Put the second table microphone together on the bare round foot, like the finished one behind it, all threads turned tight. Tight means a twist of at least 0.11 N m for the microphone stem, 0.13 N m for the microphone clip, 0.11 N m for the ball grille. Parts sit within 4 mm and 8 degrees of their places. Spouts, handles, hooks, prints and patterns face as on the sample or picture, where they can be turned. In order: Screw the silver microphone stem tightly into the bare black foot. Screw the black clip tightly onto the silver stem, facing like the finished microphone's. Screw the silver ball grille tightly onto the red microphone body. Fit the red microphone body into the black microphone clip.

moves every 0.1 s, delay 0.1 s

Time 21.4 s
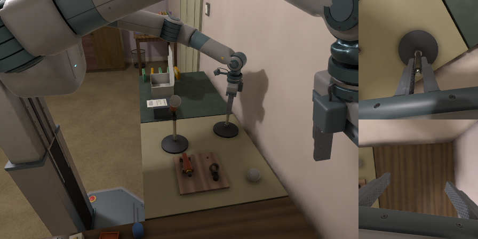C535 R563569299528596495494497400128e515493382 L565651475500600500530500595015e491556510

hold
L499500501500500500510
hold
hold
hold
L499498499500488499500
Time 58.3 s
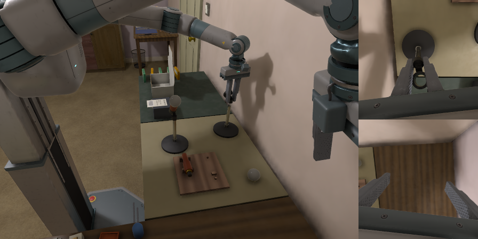C535 R563569300528596495494497400128e515493382 L565633475500600500405500469023e491548516

L498506500500501500500
L498508500
L499507501
L499506500
L499504500
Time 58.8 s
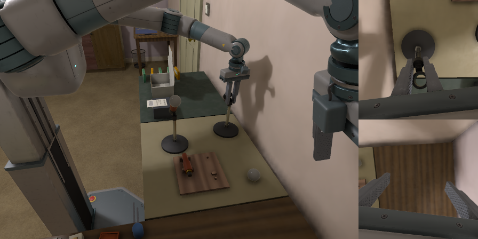C535 R563569300528596495494497400128e515493382 L565636475500600500405500469023e491550515

L498502500
hold
hold
L498500500499521500500
L498500500499542500500
L498500500499557500500
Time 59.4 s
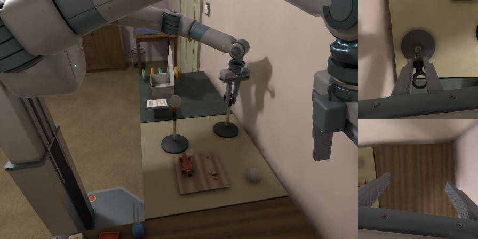C535 R563569300528596495494497400128e515493382 L565637475500600501403500475023e491550514

L498500500499562500500
L498500500499563500500
L498500500499564500500
L498500500499564500500
L498500500499564500500
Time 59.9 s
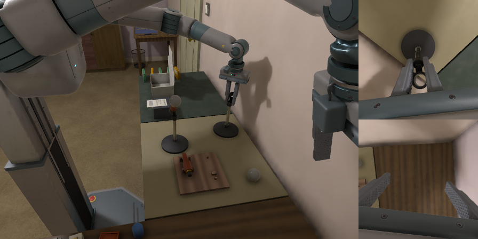C535 R563569300528596495494497400128e515493382 L565637475500600501420500559023e491549515

L498500500500564501500
L498500500500564501500
L498500501500563501500
L498500501500560501500
L498499501500543501500
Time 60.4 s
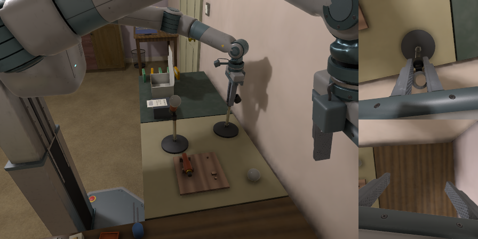C535 R563569300528596495494497400128e515493382 L565637475500600500502500600023e491549515

hold
L498499500
hold
hold
L498500500500500501525
